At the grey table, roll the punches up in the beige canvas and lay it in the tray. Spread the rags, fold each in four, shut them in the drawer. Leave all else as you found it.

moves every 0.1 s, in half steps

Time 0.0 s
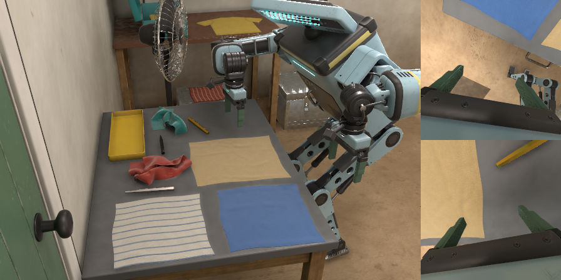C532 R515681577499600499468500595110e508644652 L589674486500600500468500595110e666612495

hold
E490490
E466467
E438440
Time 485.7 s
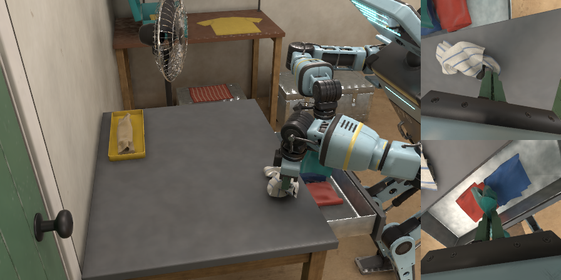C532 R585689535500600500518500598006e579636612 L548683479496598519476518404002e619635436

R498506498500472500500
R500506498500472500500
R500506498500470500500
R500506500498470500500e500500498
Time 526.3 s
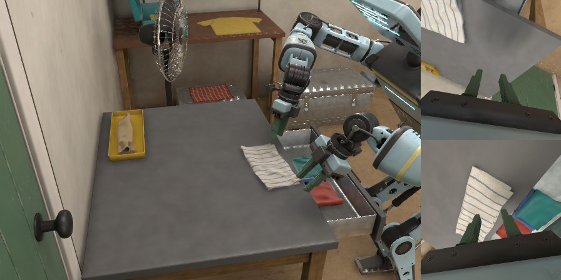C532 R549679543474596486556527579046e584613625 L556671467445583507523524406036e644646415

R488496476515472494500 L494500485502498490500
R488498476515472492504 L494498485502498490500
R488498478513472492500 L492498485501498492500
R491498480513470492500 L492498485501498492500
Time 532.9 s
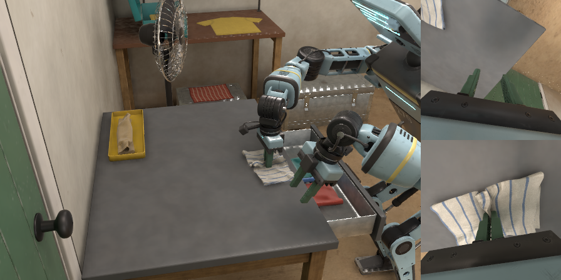C532 R541697526500600500476500597004e582635591 L551669455461592507533521408045e638643419

R500510502
hold
R500512502502500500497
hold
R500510502
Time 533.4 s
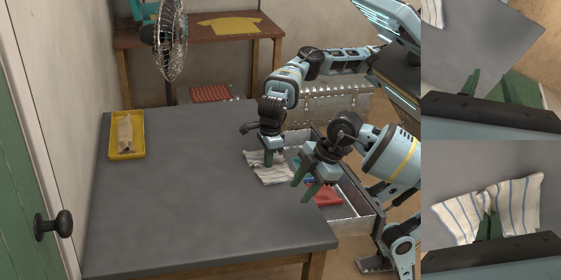C532 R541697526499600500476500597004e582634591 L551669455461592507533521408045e638643419

R500510502500500498504
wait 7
R500504500
hold
R500496502500502498500
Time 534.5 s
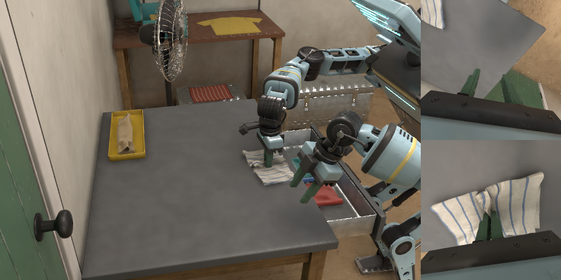C532 R541697526500600500476500597004e582635591 L551669455461592507533521408045e638643419

R500482502
R498464500500502500500
R498452498
R500448498500502500500
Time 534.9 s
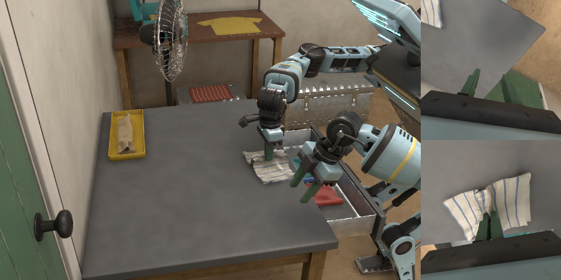C532 R541690526500600500478500597004e582631591 L551669455461592507533521408045e638643419

R500448500
R502446498500502500500
R505440497498504500500
R509438495496504499500
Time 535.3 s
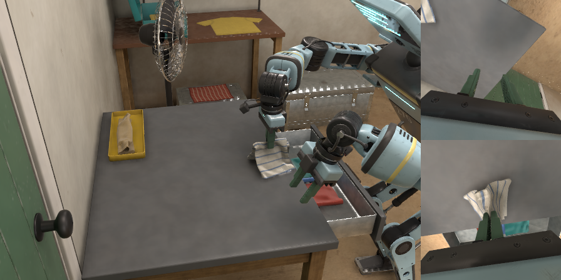C532 R542676525500600499480501598004e583625591 L551669455461592507533521408045e638643419

R511440496494504499500
R515452494
R519466495496502499500
R528482492494502499500
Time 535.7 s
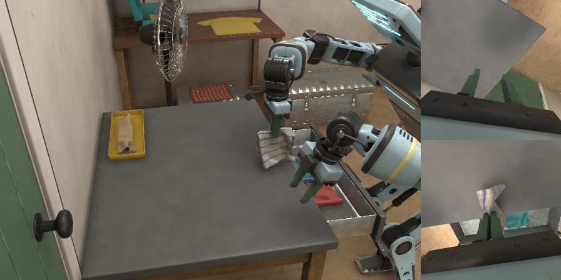C532 R545667524501600496481504598004e584620593 L551669455461592507533521408045e638643419

R536494494494502497500
R548498494494502497500
R560498492494500499500e499482530
R570498491496500499500
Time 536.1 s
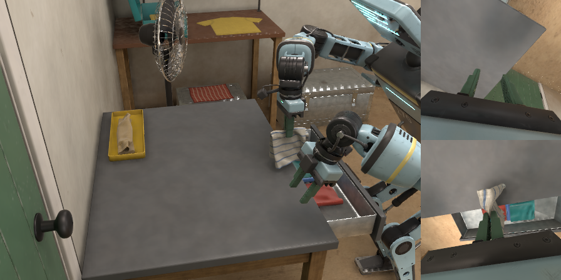C532 R557666523501600491482509598004e583617599 L551669455461592507533521408045e638643419

R577498491496502497500
R577500489494502497500
R575500486494500499500
R571498486494500499500
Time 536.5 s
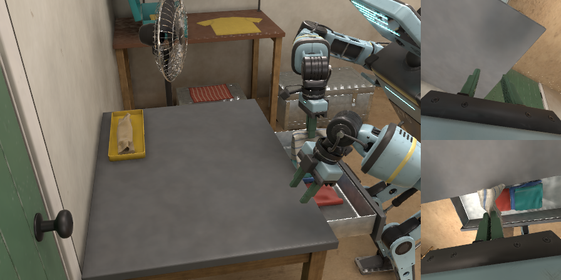C532 R574666520502599487483513598004e584615603 L551669455461592507533521408045e638643419

R563498484494500497500
R549500484494500497500
R538502480494502499500e504492490
R528506478e505492485
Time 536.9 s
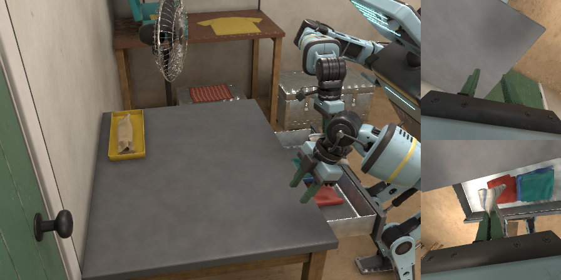C532 R585666516503599483484517597004e584613603 L551669455461592507533521408045e638643419

R520514477498500500500
R514528476
R512540476496500499500
R512550476
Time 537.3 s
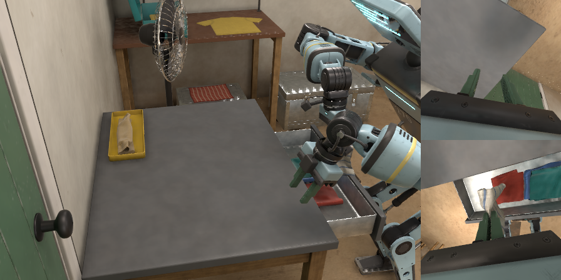C532 R588673511503598482484519597004e584616598 L551669455461592507533521408045e638643419

R510554475496500499500
R509560473
R508558475498500500500
R505538483
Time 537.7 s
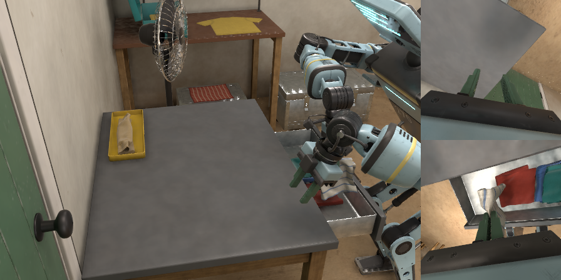C532 R590686505504598480484520597004e583623593 L551669455461592507533521408045e638643419

R501510494
hold
hold
hold
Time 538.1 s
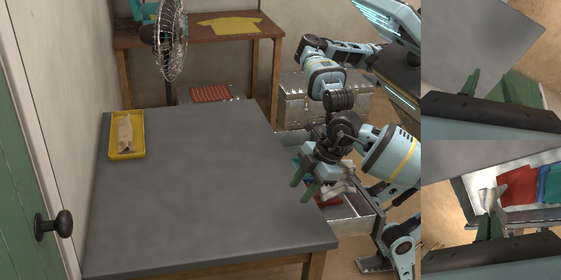C532 R590686505504598480484520597004e583623592 L551669455461592507533521408045e638643419

hold
hold
hold
hold
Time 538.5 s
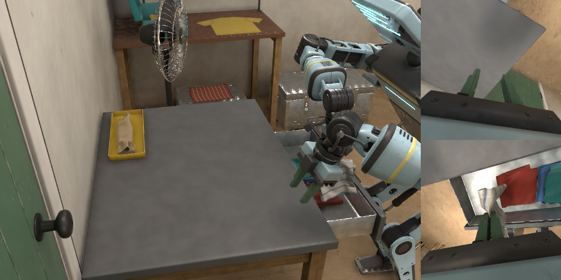C532 R590686505504598480484520597004e583623592 L551669455461592507533521408045e638643419

hold
hold
hold
hold
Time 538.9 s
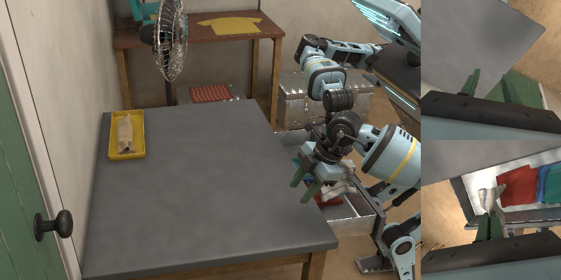C532 R590686505504598480484520597004e583623592 L551669455461592507533521408045e638643419

hold
hold
hold
hold
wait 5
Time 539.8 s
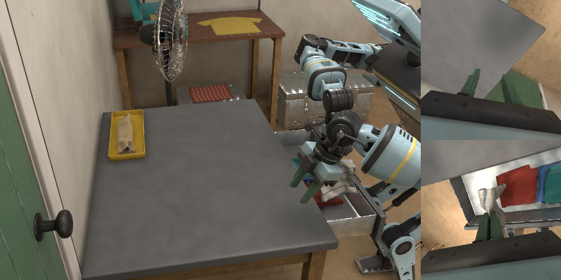C532 R590686505504598480484520597004e583623592 L551669455461592507533521408045e638643419

R502516488498500500500e502504490
R502532478496500499500e501512482
R501538480496500499500
R500532488496500499500
